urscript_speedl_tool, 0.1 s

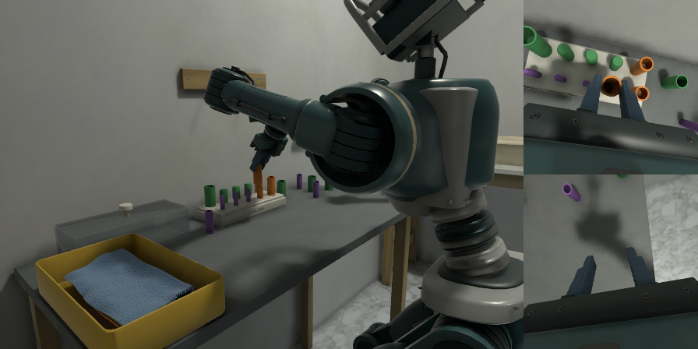R 345 162 1210, -18 97 17, 69 0 73, 47. L -18 197 1110, -41 82 39, 69 0 73, 27. Base. Camera 345, 0 20 98, 100 2 0

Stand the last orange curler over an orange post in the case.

speedl(in_tool([0.000, 0.000, 0.000, 0.00, 0.00, 0.00]), a=5) # right
rq_move(145) # right
speedl(in_tool([-0.009, 0.026, 0.022, 0.00, 0.00, 0.00]), a=5) # left
rq_move(204) # left
set_base([0.000, 0.000, 0.00])
